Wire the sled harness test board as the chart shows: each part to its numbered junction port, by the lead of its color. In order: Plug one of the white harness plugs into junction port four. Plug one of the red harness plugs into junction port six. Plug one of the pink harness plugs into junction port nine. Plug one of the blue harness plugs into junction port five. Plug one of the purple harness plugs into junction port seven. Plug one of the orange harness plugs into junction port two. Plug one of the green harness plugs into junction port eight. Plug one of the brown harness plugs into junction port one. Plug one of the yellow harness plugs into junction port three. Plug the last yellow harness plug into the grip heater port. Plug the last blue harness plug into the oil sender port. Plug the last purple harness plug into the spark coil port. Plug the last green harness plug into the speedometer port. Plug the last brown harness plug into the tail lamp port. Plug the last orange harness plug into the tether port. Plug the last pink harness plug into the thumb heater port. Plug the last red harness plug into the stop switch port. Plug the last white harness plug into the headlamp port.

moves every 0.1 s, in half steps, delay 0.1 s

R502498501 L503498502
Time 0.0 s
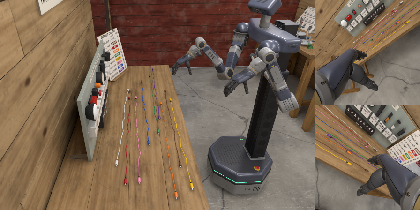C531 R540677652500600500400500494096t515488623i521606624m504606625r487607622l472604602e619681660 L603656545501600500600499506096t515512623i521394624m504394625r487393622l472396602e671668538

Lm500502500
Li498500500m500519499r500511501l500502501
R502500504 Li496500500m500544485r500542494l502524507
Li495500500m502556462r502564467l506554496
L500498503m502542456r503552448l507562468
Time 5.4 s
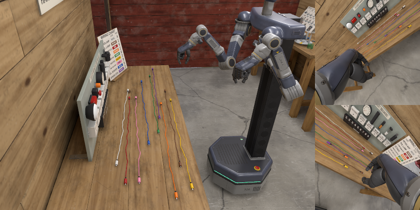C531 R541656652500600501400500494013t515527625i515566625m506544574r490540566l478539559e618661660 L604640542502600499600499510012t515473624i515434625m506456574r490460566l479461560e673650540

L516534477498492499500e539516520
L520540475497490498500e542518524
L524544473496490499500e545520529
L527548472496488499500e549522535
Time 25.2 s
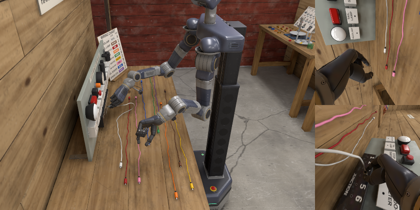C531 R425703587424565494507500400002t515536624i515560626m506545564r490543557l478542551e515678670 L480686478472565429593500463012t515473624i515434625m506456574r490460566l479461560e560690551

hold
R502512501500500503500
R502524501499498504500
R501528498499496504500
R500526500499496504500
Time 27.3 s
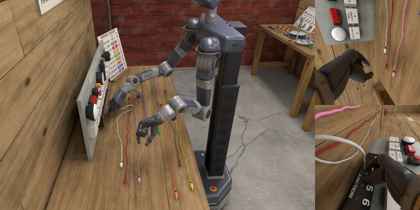C531 R422710587422563492510500401001t517536624i516559625m507545563r490543556l478542551e513676669 L480685478471565429593500463012t515473624i515434625m506456574r490460566l479461560e560690551

hold
R498498503
R502498501t499512496i501487496
Rt500504499i500496499
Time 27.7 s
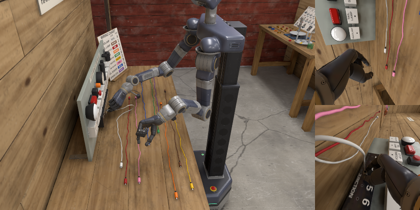C531 R422710587422562492510500400001t516536624i516559625m507545563r490543556l478542551e513677669 L480686478472565429593500463012t515473624i515434625m506456574r490460566l479461560e560690551

Rt500499500i500501500
Rt501498500i501502500
R500498503t500497500i500503500
hold
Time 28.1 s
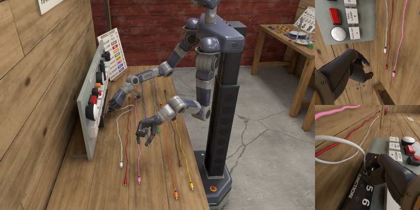C531 R422710587422562492510500400005t517534624i516562626m507545563r490543556l478542551e513677669 L480686478472565429593500463012t515473624i515434625m506456574r490460566l479461560e560690551

hold
Rt500498500m500500502r500499502l500499501
Rt499498500m500497504r500500504l501498505
Rm500500505r500498506l500499503
Rm500500504r500499503l501498504
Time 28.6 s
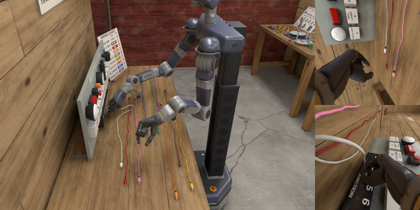C531 R422710587422562493510500400007t516531624i516564626m507543566r490542560l478540555e513677669 L480686478472565429593500463012t515473624i515434625m506456574r490460566l479461560e560690551

Rm500500503r500500502l501498503
R502498501i499500500m500500506r500500502
Rl500500502
R503500500500504497500r500500502
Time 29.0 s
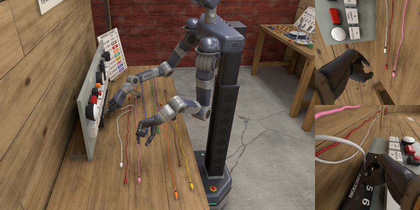C531 R422710587422562492510500400008t516531624i515564626m507544572r490541563l479538558e513677669 L480686478472565429593500463012t515473624i515434625m506456574r490460566l479461560e560690551

R502504497501506496500t499504500i500495500m500500502r500499503l500501502
Rt499505500i501494500
R503500500i501493500
Rt500500499i501493500
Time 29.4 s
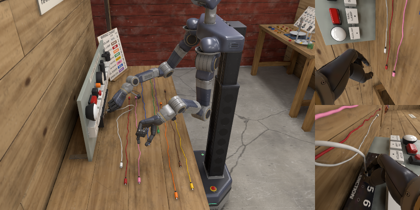C531 R422710586423564495507500400003t515533625i516560626m507544574r490540566l479539560e513677668 L480686478472565429593500463012t515473624i515434625m506456574r490460566l479461560e560690551

Rt501512496i502487495m500500499r500500499l500500499
Rt503525490i505475488m500500497r500500497l501500497
Rt505536483i507468481
R500498503m500500497r500500497
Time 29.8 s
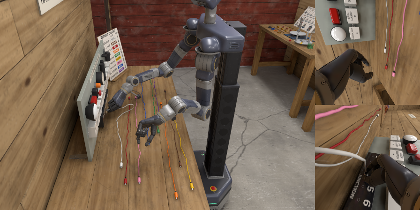C531 R422711587423564495507500400001t514534624i516556625m507544572r490540564l479539557e513677668 L480686478472565429593500463012t515473624i515434625m506456574r490460566l479461560e560690551

R498498503m500500497r500500497l501500498
R495498504m500500497l501500498
R489498505m500500497r500500497l500500498
R485496507m500500497r500500497l500500498
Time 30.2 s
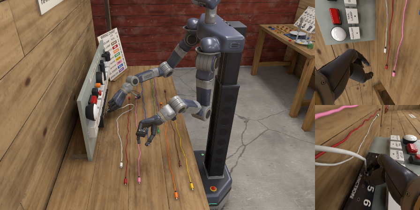C531 R422711587423564495507500400000t515535624i516557625m507544569r490540561l479539555e512676668 L481685478471565429593500463012t515473624i515434625m506456574r490460566l479461560e560690551

R483494507
R477496508t505533484m500500497r500501497l500501498
R476496510
R476494510m500500497l500501498
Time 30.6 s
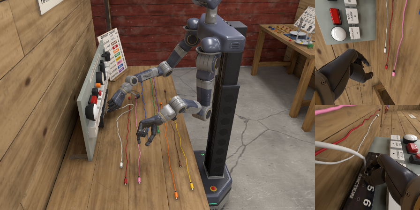C531 R420711587424564494508500400000t516536623i516557625m507544565r490541557l479540552e511675668 L481685478471565429593500463012t515473624i515434625m506456574r490460566l479461560e560690551

R479494509
Rm500501498r499501499l500501499
hold
hold
